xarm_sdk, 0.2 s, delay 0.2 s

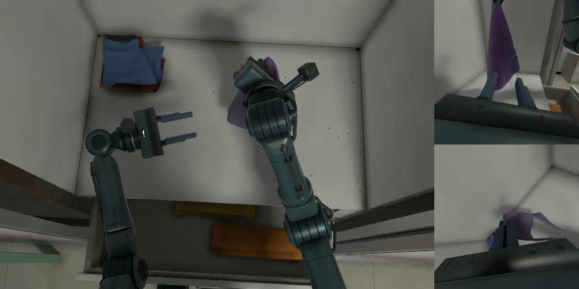R 613 -64 1158, 76 0 -65, -40 -79 -47, 3. L 545 84 975, 26 -96 -1, -94 -25 -23, 38. Base. Camera 237 15 1916, 27 0 -96, 5 -100 1
right.set_servo_cartesian([613.3, -64.3, 1157.6, -144.2, -36.7, -50.2])
right.set_gripper_position(23)
left.set_servo_cartesian([544.7, 83.7, 975.0, -92.9, -76.8, -161.9])
left.set_gripper_position(295)
base.move(0.0, 0.0, 0.0)

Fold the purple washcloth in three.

right.set_servo_cartesian([613.2, -64.3, 1157.7, -144.3, -36.8, -50.1])
right.set_gripper_position(21)
left.set_servo_cartesian([544.9, 84.0, 974.8, -92.8, -76.8, -162.0])
base.move(-0.2, 0.0, 0.0)
